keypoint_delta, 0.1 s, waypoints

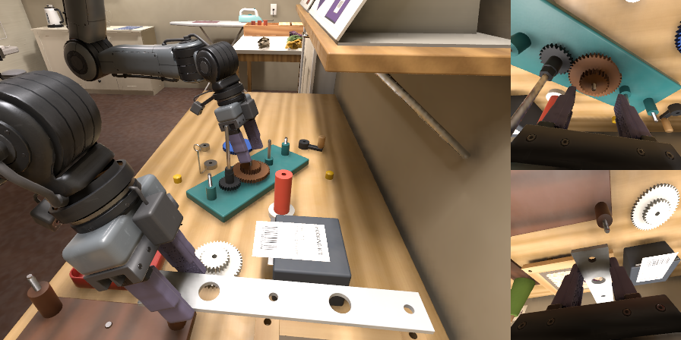R -78 276 188, 42 91 -4, 9 0 100, 42. L -11 323 585, 33 94 -14, 39 0 92, 61. Base. Camera 409, 0 54 84, 100 0 0

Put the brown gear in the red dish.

R500500500503499510501499491 L503503496499501498496501499 B500500500
